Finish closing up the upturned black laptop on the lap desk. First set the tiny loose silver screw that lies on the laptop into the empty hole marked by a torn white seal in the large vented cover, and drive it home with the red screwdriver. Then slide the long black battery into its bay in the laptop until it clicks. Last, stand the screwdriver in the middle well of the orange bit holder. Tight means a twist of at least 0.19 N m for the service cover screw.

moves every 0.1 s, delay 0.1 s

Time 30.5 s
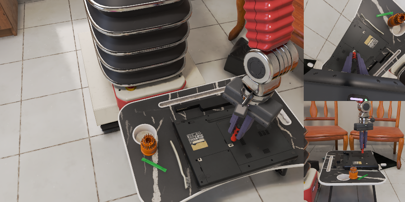C552 R558662346500600500426500567016

R502498499500448500500
R502498499500449500500
R502499500500449500500
R502499501500449500500
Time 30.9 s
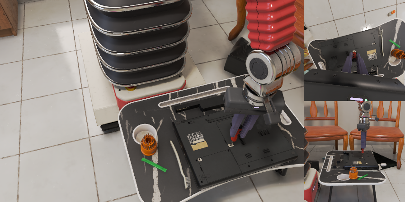C552 R559662345500600500400500501016

R502499501500448500500
R502498501500448500500
R501499502500448500500
R501498502499449500500
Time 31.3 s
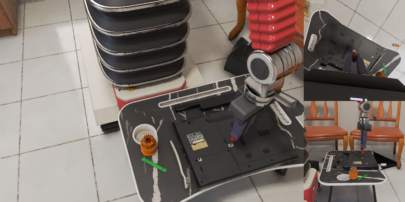C552 R560662346500600500425500434016

R501499502499449500500
R501498502499449500500
R501499502500448501500
R500498502500448501500
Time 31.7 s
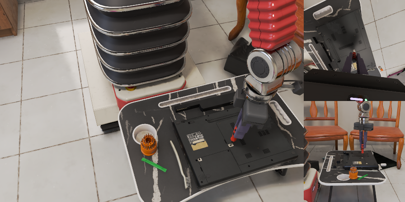C552 R560662347500600500487500401016

R500499502500448500500
R499498502500449500500
R499498502500449500500
R499498502500449500500
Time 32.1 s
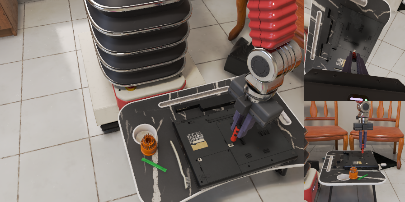C552 R560662347500600500556500417016

R498499502500448500500
R498499501500448500500
R498499501500449500500
R498499500500449500500
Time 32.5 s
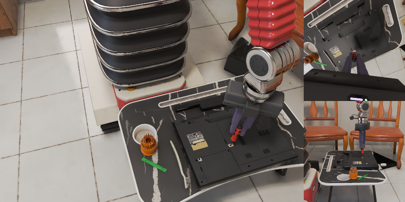C552 R559662348500600500597500476016

R498499500500452500500
R498498500500468500500
hold
hold
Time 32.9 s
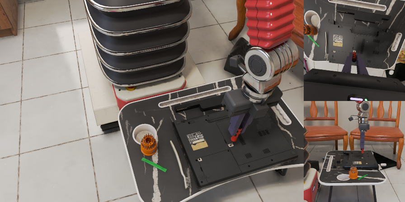C552 R558662348500600500596500530016

R500499500500500500500
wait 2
R500502501
R500505501500503500500
R501504501500520500500
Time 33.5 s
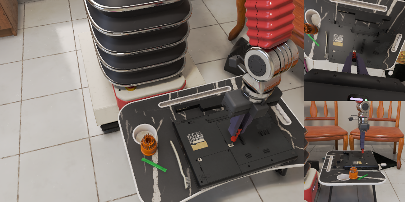C552 R558663348500600500595500530016

R502503501500538499500
R502503501500549499500
R502503501500552499500
R502503500500552500500
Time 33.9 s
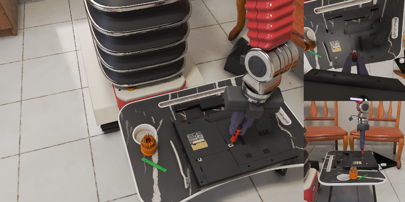C552 R559663348500600500599500487016

R502503500500552500500
R502503500500552500500
R501503499500553499500
R501503499500552499500
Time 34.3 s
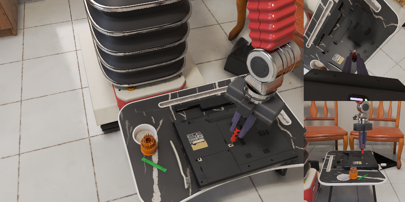C552 R560663348500600500566500425016

R500503499500552499500
R500503499500552500500
R500503499500552499500
R499503499500552499500
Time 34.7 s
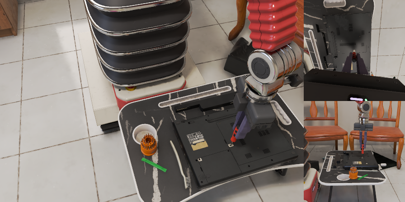C552 R560663347500600500499500400016

R499503499500552499500
R499503500500553500500
R499503500500553500500
R498503500500552499500
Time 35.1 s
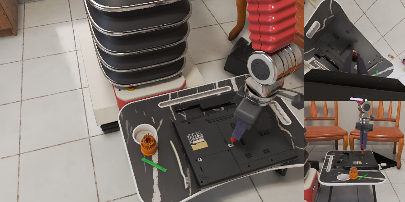C552 R560663346500600500433500426016

R498503500500552499500
R498503501500552499500
R498503501500552499500
R498503501500552499500
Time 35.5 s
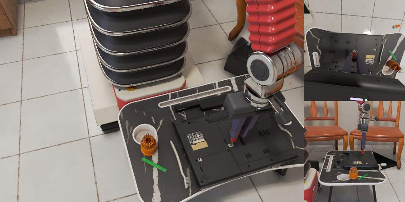C552 R559663346499600500401499489016

R498503502500552499500
R498503502500552499500
R498503503500552499500
R498503503500553499500
